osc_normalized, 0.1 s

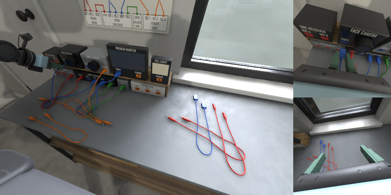R 505 -343 264, 69 11 -71, 15 -99 -1, 110. L 603 604 111, 71 0 -71, -1 -100 0, 19. Base. Head 17 46. Camera 232 24 429, 67 21 -72, 29 -96 0

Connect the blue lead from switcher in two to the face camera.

[0.000, 0.000, 0.000, 0.000, 0.000, 0.000, -1.00, 0.002, 0.002, -0.001, 0.000, 0.000, 0.000, 1.00, 0.000, 0.000, 0.000, 0.000, 0.000]
